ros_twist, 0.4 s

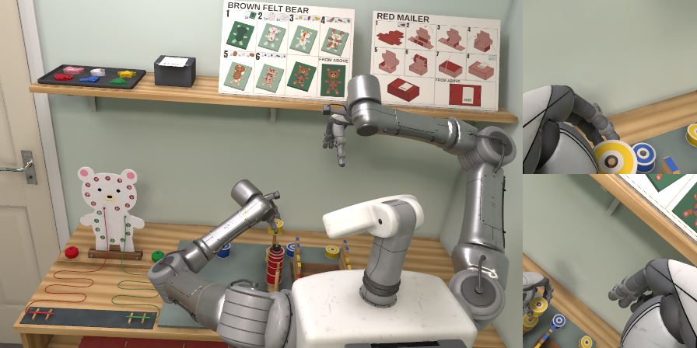R 554 -37 562, 0 0 -100, 100 0 0, 104, tips 9 -10 133, 25 112 135, 7 113 135, -11 113 131. L 732 72 204, -6 -46 -88, -99 12 0, 48, tips 13 -18 134, 26 -81 136, 7 -83 135, -11 -47 60. Base. Camera -537 326 1058, 88 -13 -46, -11 -99 7

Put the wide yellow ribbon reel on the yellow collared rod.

right_twist: {linear: {x: 0.000, y: 0.000, z: 0.000}, angular: {x: 0.00, y: 0.00, z: 0.00}}
right_gripper: {position: 0.104}
right_thumb: {thumb_x: 0.000, thumb_y: 0.000, thumb_z: 0.000}
right_index: {index_x: 0.000, index_y: 0.000, index_z: 0.000}
right_middle: {middle_x: 0.000, middle_y: 0.000, middle_z: 0.000}
right_ring: {ring_x: 0.000, ring_y: 0.000, ring_z: 0.000}
left_twist: {linear: {x: 0.000, y: 0.001, z: -0.156}, angular: {x: 0.00, y: 0.00, z: 0.00}}
left_gripper: {position: 0.033}
left_thumb: {thumb_x: 0.000, thumb_y: 0.007, thumb_z: 0.001}
left_index: {index_x: 0.001, index_y: -0.003, index_z: -0.001}
left_middle: {middle_x: 0.000, middle_y: -0.004, middle_z: -0.001}
left_ring: {ring_x: 0.000, ring_y: 0.000, ring_z: 0.000}
cmd_vel: {linear: {x: 0.000, y: 0.000}, angular: {z: 0.000}}
